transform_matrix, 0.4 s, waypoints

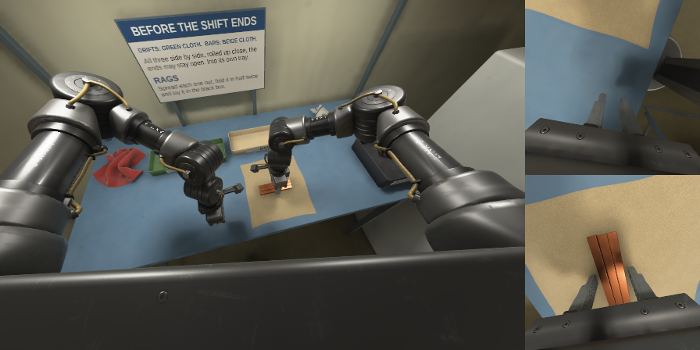R 479 -77 19, 1 0 -100, 98 19 1, 54. L 339 133 72, 0 0 -100, -98 -19 0, 25. Base. Head -3 57. Camera 120 -3 670, 54 -3 -84, -5 -100 0
right matrix: -0.192 0.981 0.010 0.479 0.981 0.192 -0.003 -0.077 -0.005 0.009 -1.000 0.019; gripper: 0.054
left matrix: 0.191 -0.982 0.000 0.339 -0.982 -0.191 0.000 0.133 0.000 0.000 -1.000 0.072; gripper: 0.025
base: 0.000 0.000 0.000
head: -0.051 1.001

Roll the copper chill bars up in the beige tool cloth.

right matrix: -0.193 0.981 0.009 0.470 0.981 0.193 -0.003 -0.089 -0.004 0.008 -1.000 0.041; gripper: 0.048
left matrix: 0.191 -0.982 0.000 0.337 -0.982 -0.191 0.000 0.096 0.000 0.000 -1.000 0.065
